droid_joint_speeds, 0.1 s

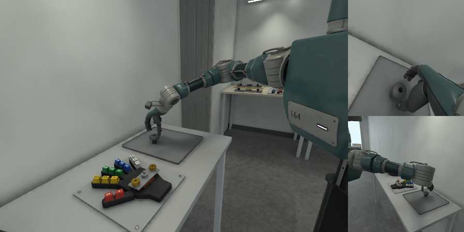R joints 69 80 -86 110 40 -70 89, 504 -427 72, 3 -3 -100, 70 -71 4, 62, tips 15 8 125, 24 85 125, 6 85 125, -10 40 66, -21 39 60. Torso joints 722. Base. Camera 385 355 407, 2 -95 -31, -100 -1 -3

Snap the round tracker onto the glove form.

[-0.16, -0.07, -0.06, -0.10, -0.15, 0.14, 0.14, 0.35, 0.000, 0.000, 0.000, 0.000, 0.000, 0.000, 0.000, 0.000, 0.000, 0.000, 0.000, 0.000, 0.000, 0.000, 0.000, 0.000, 0.000, 0.000, 0.00]
